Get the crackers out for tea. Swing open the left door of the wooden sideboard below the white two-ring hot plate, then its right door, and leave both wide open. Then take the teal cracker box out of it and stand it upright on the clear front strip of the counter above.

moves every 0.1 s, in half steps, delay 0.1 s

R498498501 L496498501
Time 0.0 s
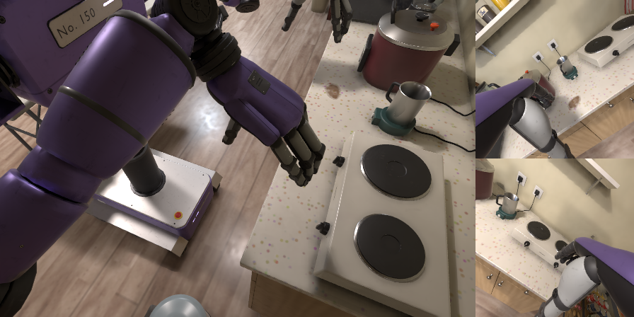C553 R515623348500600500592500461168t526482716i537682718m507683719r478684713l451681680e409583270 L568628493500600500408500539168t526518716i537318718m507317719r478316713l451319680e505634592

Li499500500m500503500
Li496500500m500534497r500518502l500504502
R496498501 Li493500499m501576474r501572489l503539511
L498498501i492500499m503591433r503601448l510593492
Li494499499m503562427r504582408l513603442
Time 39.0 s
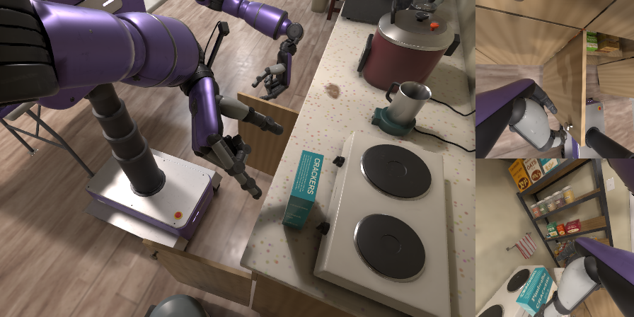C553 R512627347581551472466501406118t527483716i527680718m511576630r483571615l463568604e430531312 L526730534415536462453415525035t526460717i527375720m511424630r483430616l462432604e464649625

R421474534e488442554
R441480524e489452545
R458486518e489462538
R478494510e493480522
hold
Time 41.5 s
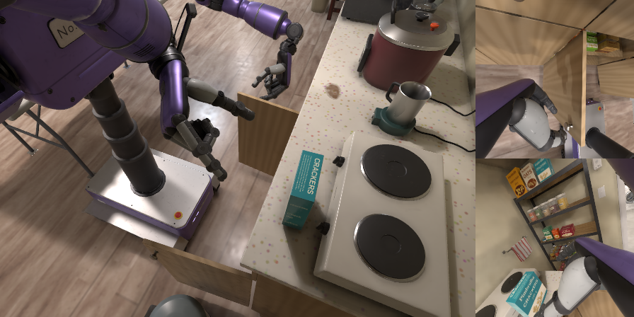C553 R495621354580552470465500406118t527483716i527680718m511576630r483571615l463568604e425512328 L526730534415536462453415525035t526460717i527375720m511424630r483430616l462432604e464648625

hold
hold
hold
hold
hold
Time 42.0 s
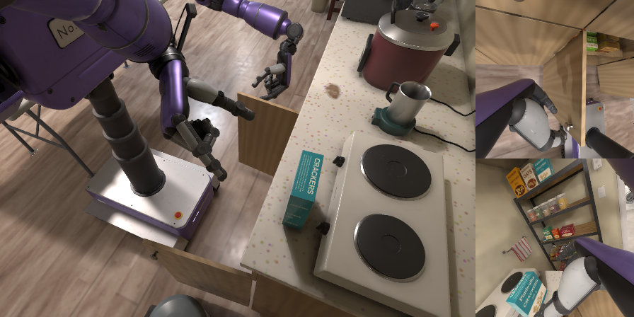C553 R495621354580552470465500406118t527483716i527680718m511576630r483571615l463568604e425512328 L526730534415536462453415525035t526460717i527375720m511424630r483430616l462432604e464648625

hold
hold
hold
hold
hold
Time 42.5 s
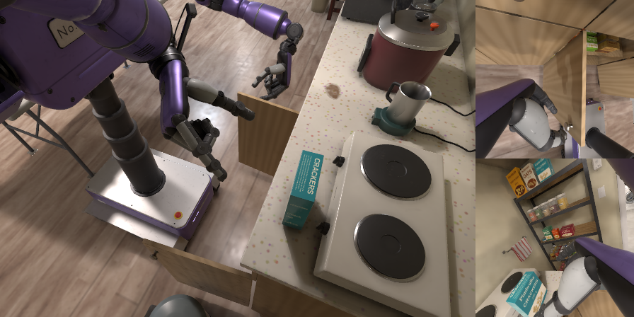C553 R495621354580552470465500406118t527483716i527680718m511576630r483571615l463568604e425512328 L526730534415536462453415525035t526460717i527375720m511424630r483430616l462432604e464648625

done
